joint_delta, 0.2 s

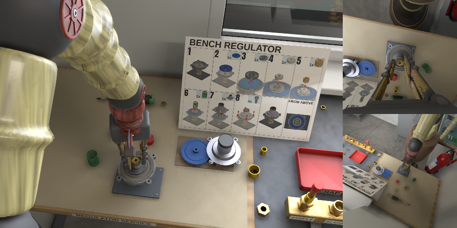R joints 8 2 41 111 0 25 -18, 443 -55 129, 1 0 -100, -18 98 -1, 27. Torso joints 253. Camera -37 -179 950, 61 4 -79, 7 -100 1

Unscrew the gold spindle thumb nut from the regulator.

R502500500500504500794500
